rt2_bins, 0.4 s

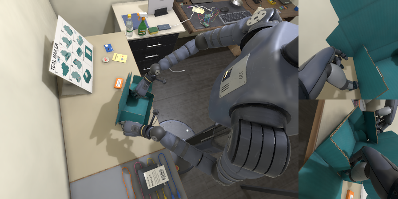R 472 -52 857, 52 11 -85, -19 98 1, 0, tips 17 43 122, 20 56 126, 6 52 125, -12 48 121, -28 50 109. L 424 172 913, 34 -16 -93, -92 -28 -29, 49, tips 16 -3 125, 15 -90 125, 6 -44 74, -10 -40 66, -22 -39 60. Base. Camera 313 380 1747, 6 -44 -90, -92 -38 12

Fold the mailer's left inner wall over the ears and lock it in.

0 128 128 128 128 128 128 255 128 128 128 128 128 128 128 128 128 128 128 128 128 128 128 129 122 128 135 129 128 125 128 128 128 128 128 128 128 128 128 128 128 128 128 128 128 128 128 128
